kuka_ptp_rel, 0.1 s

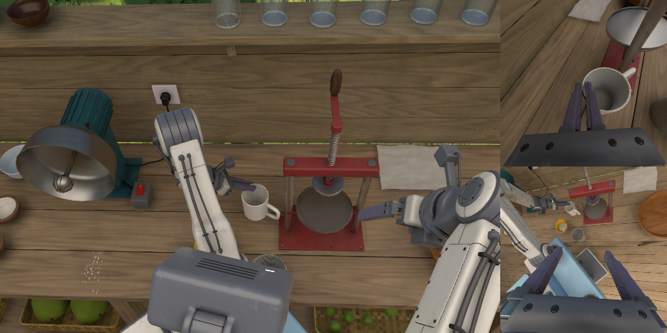R joints -20 -16 89 25 90 163, 504 6 649, 10 48 -87, 67 -68 -30, 80. L joints 72 50 117 81 49 17, 570 493 161, 72 -19 -67, -27 -96 0, 6. Torso joints 875. Camera 116 -162 1292, 35 50 -79, 78 -62 -5

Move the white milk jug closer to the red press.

L: PTP_REL {A1 -1.10, A2 -1.69, A3 3.02, A4 -0.64, A5 -0.01, A6 -1.53}
L: GRIP(0.3)
